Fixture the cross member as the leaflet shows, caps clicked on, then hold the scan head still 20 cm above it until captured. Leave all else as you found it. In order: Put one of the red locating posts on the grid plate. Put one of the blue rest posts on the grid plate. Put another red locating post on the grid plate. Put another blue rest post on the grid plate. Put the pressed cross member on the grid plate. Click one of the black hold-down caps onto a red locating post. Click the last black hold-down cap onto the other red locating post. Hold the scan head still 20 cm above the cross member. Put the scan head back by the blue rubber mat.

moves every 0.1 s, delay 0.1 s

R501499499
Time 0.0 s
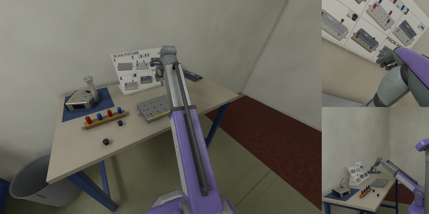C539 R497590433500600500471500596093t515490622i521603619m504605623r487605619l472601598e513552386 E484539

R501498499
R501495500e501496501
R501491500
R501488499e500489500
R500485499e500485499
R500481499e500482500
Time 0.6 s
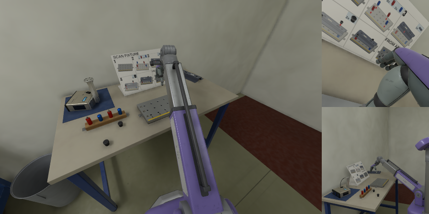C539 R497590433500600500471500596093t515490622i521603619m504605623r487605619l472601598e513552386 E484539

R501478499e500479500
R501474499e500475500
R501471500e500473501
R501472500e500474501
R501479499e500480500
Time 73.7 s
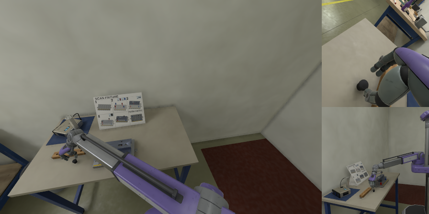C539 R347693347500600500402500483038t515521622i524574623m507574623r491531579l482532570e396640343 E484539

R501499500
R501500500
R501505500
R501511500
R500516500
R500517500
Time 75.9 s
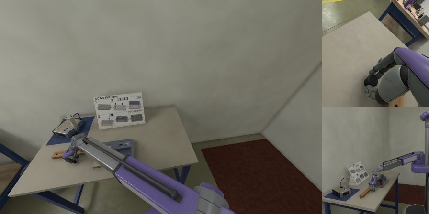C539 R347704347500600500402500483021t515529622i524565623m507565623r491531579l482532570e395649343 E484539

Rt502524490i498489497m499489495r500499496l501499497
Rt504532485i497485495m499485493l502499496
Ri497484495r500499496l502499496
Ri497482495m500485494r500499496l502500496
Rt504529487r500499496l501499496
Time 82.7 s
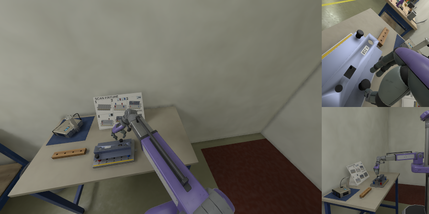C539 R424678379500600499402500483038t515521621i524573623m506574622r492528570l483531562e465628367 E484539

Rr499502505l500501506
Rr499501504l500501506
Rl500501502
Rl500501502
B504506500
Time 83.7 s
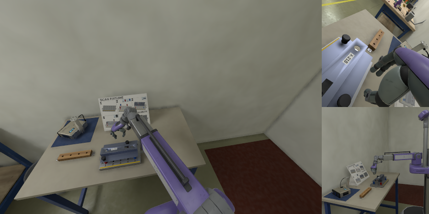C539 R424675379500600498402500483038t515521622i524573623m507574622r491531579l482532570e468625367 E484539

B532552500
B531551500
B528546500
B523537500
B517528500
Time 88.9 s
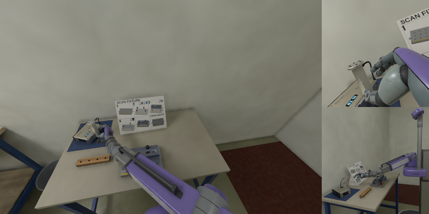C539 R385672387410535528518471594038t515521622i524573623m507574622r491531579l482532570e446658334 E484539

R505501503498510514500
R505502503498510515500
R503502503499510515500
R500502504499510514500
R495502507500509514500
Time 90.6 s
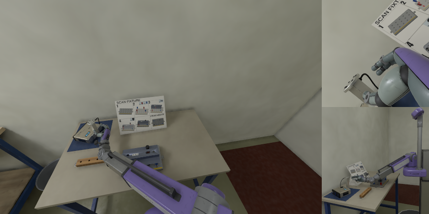C539 R380673395414497552552490585054t515514624i523584623m506580624r491533588l482533574e428671333 E484539

Rt500486498m498516499r498561516l491561513
Rr501532502l496543497
Rt500497499r501514497l501516495
Rr500507498l501507497
R497501502l500504498
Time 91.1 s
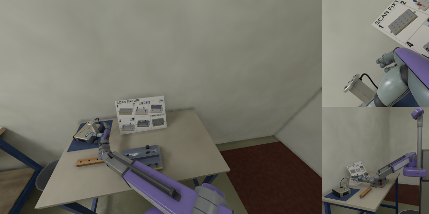C539 R380673395414497552552490585093t515491622i521603619m504605623r488600621l472598600e428671333 E484539

R489505507
R479509513500499501500
R471512518
R467511520
R465506521
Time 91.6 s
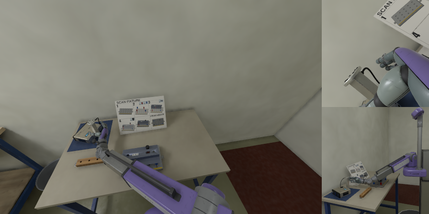C539 R371676400414497551551490585093t515490622i521603619m504605623r487606620l472601598e420676339 E484539

R468501519
R473498516
R479498513
R484498510
R490498506
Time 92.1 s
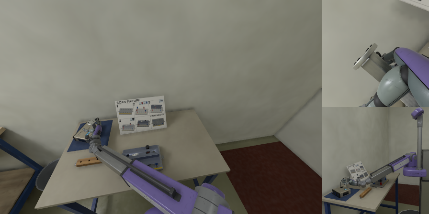C539 R355678410414497551551490585093t515490622i521603619m504605623r487606620l472602598e404678348 E484539

R496498502500499500500
hold
hold
Rr500502499
Rt517510503i501507497m500503499
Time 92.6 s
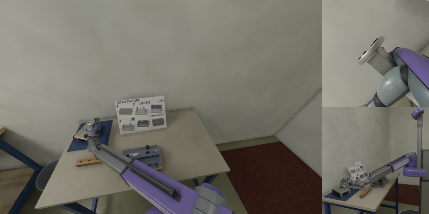C539 R352678412414497550550490586093t515490622i521603619m504605623r487606620l472602598e402678350 E484539

Rt545535498i502519490m500514496r499506497l499502499
Rt557564481i504526483m500531486r498517491l496506496
Rt537583461i504527478m501535479r497525483l492512491
Rt495581454i503518483m501528479r496524481l491513488
Rt479556466i503510489m502516488r497518483l494509490
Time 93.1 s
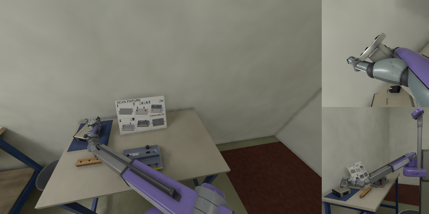C539 R352679411414497550550489586066t580554603i524633600m502636610r485628606l466611592e402678350 E484539

Rt480543474i502499501m502507494r499506494l497503496
Rt483529487i501479519m502496503r500502498l499502497
Rt477520499i502437527m501459519r501478517l500495505
Rt466511508i499404501m502410504r504428521l505463518
Rt456502509i498413472m501400470r507398487l514427506
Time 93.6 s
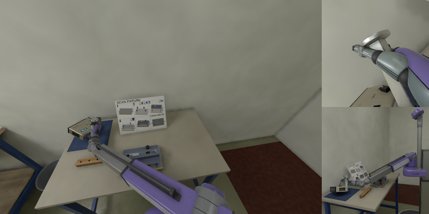C539 R352678411413498550550488586028t581567595i522603615m504617620r483625608l462614589e402678350 E484539

Rt458501504i497451463m501433453r508416456l517424477
Rt470506499i498484477r504461459l507451462
R504500501t485505496i499495488m501495485r502490475l508483476
Rt491505495i499497492m500499493r501497487l506493481
Rt491506495i499497492m500499496r501499489l506494481
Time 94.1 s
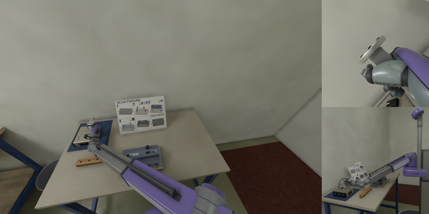C539 R352678411413495550550487586000t539559606i520534580m506529577r491527576l477534579e402678350 E484539

R503497500t494507493i499498491m500499496r500500490l506495480
R503491500t496506494i499498490r500500490l506496479
R504485500t498507494i500497490r500499491l506496478
R504481500t498509493i500497491r500499492l506497481
R503480500t499509493m500500501r500500495l504499487
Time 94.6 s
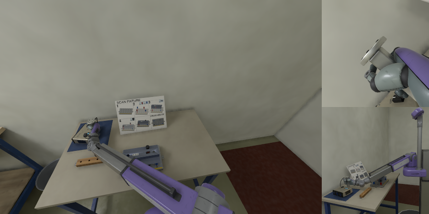C539 R352673411413495550550489586000t535562600i519532571m506528572r492526564l480528563e402674350 E484539

R502478499t499509494r500500498l504500490
R501479499t499506496r500499500
R501487499t500506497i501498495l505501491
Rt500506498i501498496r500500499l505501492
Rt500506499r500500501
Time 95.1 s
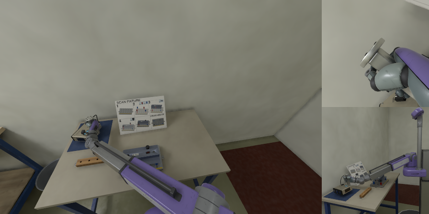C539 R352667411414497550550489586000t535564599i519532571m506528573r492525564l481528562e403668349 E484539

Rt499507498i501498496l505501492
Rt499507498i501498497r500500502
R503491500499501501500t499507498r500500503l505501493
R505482501500502501500t499508498i501498497l504500493
R507472502502504500500i501498498
R509465502503505499500t499510495l503500494
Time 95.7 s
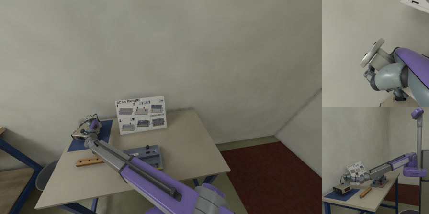C539 R353664412415497552552488585000t537561604i519531572m506528573r492526568l482528563e403666349 E484539

R512458502504506499500t499511494
R516452503504508499500t499512493l504501494
R519448503504509499500t498512492i500498498l505501494
R520447502503509498500t498513491l505501495
R522447501503510497500t498513491l504501495
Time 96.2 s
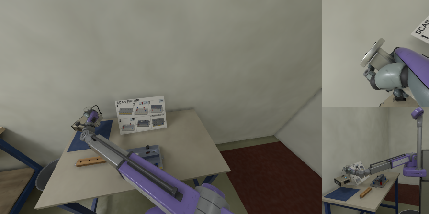C539 R361641414422496563562478575000t538563604i519532573m506528573r492526568l482528563e404650349 E484539

R524449500503511497500t498512490i500498499l504501495
R526450499502511497500t498512490r499500500
R528451498501511497500t498512491i500498499l503501496
R530451496501511496500i500498499l504502496
R532453495500512495500t498511492l503501496
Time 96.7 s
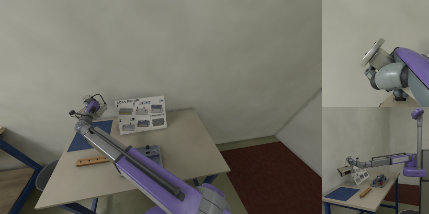C539 R375616415436499577573470561000t537565600i519531573m506528573r492526569l482528563e409629346 E484539

R535455494498512494500i500498500l503501496
R537457493497512494500l503501497
R539460491495512493500l503501497
R541463489494513492500l502501497
R542468487492512491500t498511493l503501497
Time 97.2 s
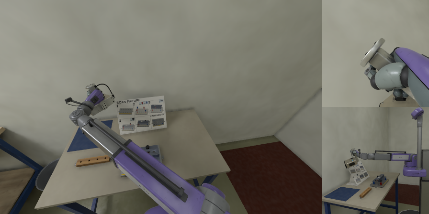C539 R394595412454512588580463546000t537566600i519531574m506528573r492526569l481529564e417608341 E484539

R542473485490511491500i500499499l503501497
R541478484488510490500
R539483483487509490500t497511493l503501498
R537488483486508489500i500499500
R535493482486506489500t497510493
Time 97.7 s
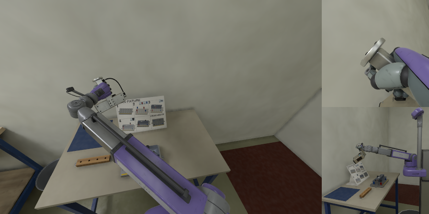C539 R416586404475536590581457539000t536566600i519532574m506528573r492526569l481529564e428590334 E484539

R532497481485504489500
R530501481484503489500t498510493
R527504481484503489500
R525507480483502489500
R523508480483501489500
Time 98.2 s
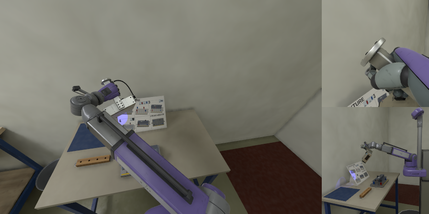C539 R433588395490561579575453546000t536566600i519532574m506528573r492526569l481529565e439582328 E484539

R522510480482500488500t498509494
R520512480482499488500
R518514480482498488500
R516516480482498489500t498508495i501499500l503501496
R516517481482497489500
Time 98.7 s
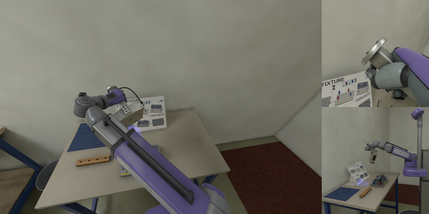C539 R444599383503582557564454562000t536567600i519532574m506528573r492526570l481529565e447581322 E484539

R514517482482497489500t498507495
R512516484484497490500
R510513486486498491500
R508510488488498492500t498506496l502500495
R506506491490499493500l502500494
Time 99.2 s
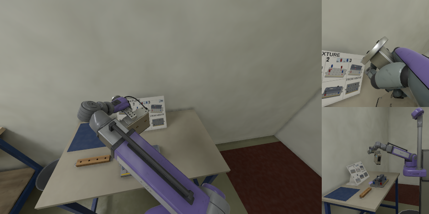C539 R450609375513591540555460573000t536567599i519532574m506528573r492526570l481529566e451583320 E484539

R504503494492499495500t498505496i500499501
R503500497l503500493
R502497498495500497500
hold
Rl502500493
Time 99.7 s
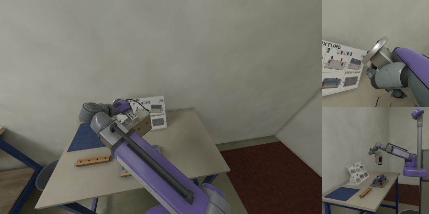C539 R451612373516593534552463577000t536567598i519532574m506528573r492526570l481529566e452585319 E484539

hold
Rl502500492 E501500
E509499
Rt498504497 E526496
Rl502500491 E548492
R502496499497500498500 E572489
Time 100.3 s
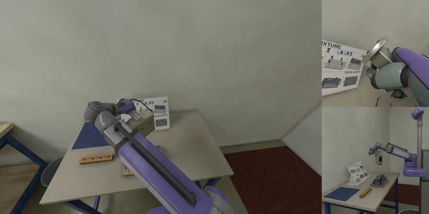C539 R459612376518593533557463574000t536567598i519532574m506528573r492526570l481529566e457585322 E487539

Rt498504497 E595485
Rl502500491 E617482
Rt498504497 E636479
R500495498t498504497 E653477
E666474
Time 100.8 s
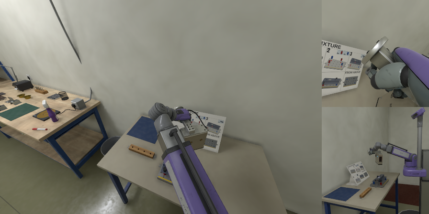C534 R546614374533593518587463531000t536567598i519532574m506528573r492526569l481529565e515587330 E520534

Rt498504497l501500490 E676473
E682472
Rt498504497 E685472
E684471
Ri501499500 E679472
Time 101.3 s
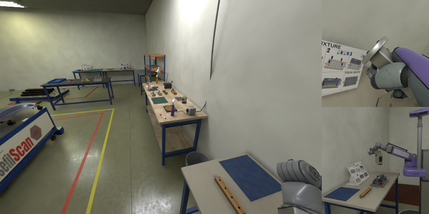C525 R646617274534593484576463446000t536567597i519532574m506528573r492526569l481529565e592590274 E575525

Rt498504497 E670474
E657476
Rl501500490 E642478
E623481
Rt498504498l501500489 E601484
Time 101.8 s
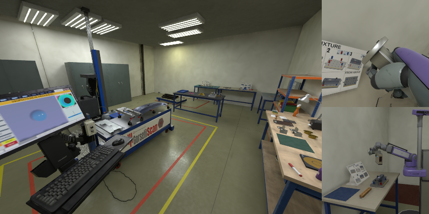C518 R630620146509593464507463407000t536568596i519532574m506528573r492526569l481529565e596593187 E625518

E578488
Ri500498499 E554492
hold
Rl501500489
Rt498505498
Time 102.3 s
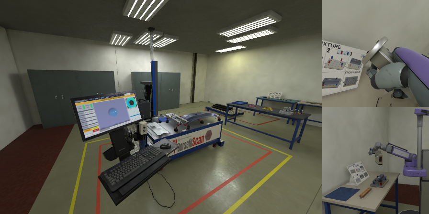C514 R594621106496593463475463411000t536567597i519531574m506528573r492526569l481529565e576594157 E645514

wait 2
Rt497504498
Rt497504498i501499499
hold
Rt498504498
hold
Rt498504499
hold
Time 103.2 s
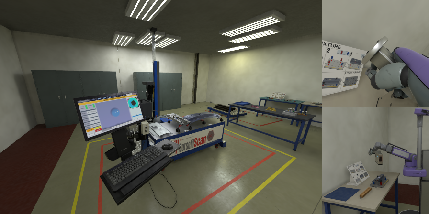C514 R593621105496593463474463411000t535566599i519531574m506528573r492526569l480528565e576594156 E646514

hold
Rt498504498l501500488
hold
Ri500499498
hold
E498500
E488501
E471504
E448508
Ri501499498 E424512
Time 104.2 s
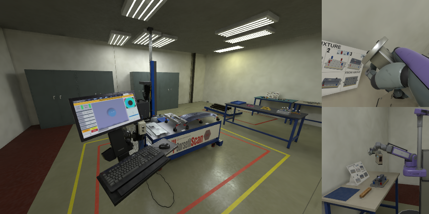C515 R598621109498593462478463410000t536566601i519532574m506528573r492526569l480528564e579594159 E643515

E400515
E379519
E361522
E345524
E332526
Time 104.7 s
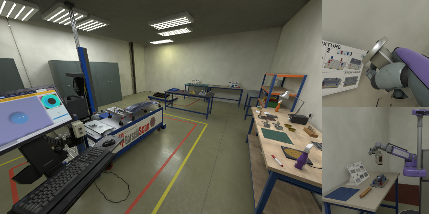C520 R645619176517593466528463411000t536566601i519532574m506528573r492526569l480528564e602592209 E612520

E323527
E317528
E316528
E318528
E324527
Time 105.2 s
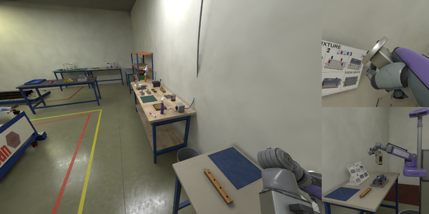C528 R626616315537593494588463471000t536566601i519532574m506528573r492526569l480528564e574589299 E558528

E334526
E347524
Rt499504498 E363521
E381518
E402515
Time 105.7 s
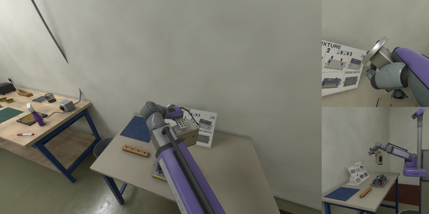C536 R512613381528593525578463550000t536566601i519532574m506528573r492526569l480528564e492586331 E507536

E426512
E451508
Ri501498498
Rl502501488
hold
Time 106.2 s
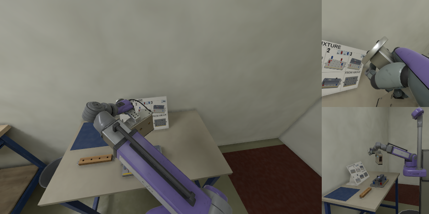C539 R453612374516593534553463576000t537565601i519532574m506528573r492526569l481528564e453585320 E484539

hold
Rl501501488
Ri500499498
hold
R500495500498501498500
R498492504501501500500
R495490508503502501500
R493488511505503502500t497505497
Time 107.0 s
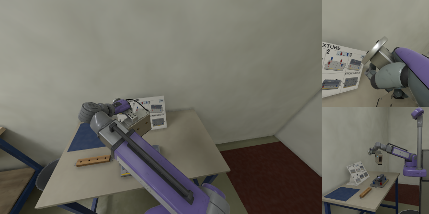C539 R450611374515592537554462575000t537565601i519531574m506528573r492526569l481528564e451585320 E484539

R491486513508504504500l501501489
R488484516510504505500
R486484518512504506500
R485485519513503506500
R483486519513503507500l501500489
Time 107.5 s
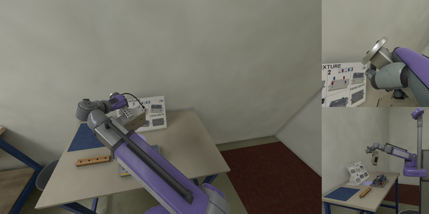C539 R444605383508584554563454562000t536566601i519531574m506528573r492526569l480528564e445585324 E484539

R482486518513502507500
R481487517513501508500
R480488517513500508500l501501490
R479489516513499508500
R477491516513498508500l502501491
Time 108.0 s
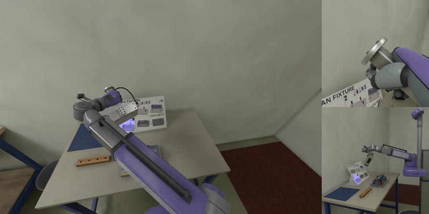C539 R433600395497566575573450546000t536565601i519532574m506528573r492526569l480528563e437589329 E484539

R476493515513497508500
R475495515513496509500
R473496514513495509500t498505497
R472499513512494509500l502501492
R470502512512493510500
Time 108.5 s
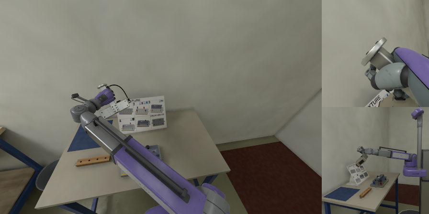C539 R418597404484541590580452537000t536565601i519532574m506528573r491526569l480528563e427597335 E484539

R469505512511492510500
R468508511510491509500l502501493
R466511509510490510500
R465515508509489510500
R464519507508487510500
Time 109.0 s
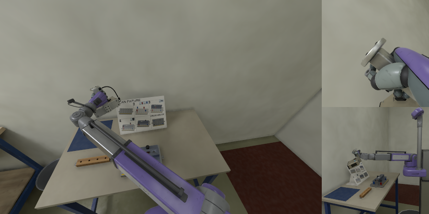C539 R399601411465516592583460539000t535564602i519532574m506528573r491526568l480528563e417610340 E484539

R464524507507486510500l503501494
R464528505506486509500i501499497
R465531503504486509500
R467535502502486509500l503501495
R470537501501486508500
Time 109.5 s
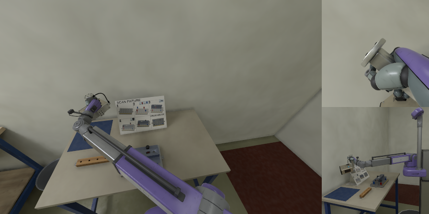C539 R377616415442496582578468554000t535564602i519532574m506528573r491526568l480528563e407629346 E484539

R472539500500487507500
R475540499499487507500l503501496
R478541498498488506500
R480543497497489505500
R483544497497490505500l503501496
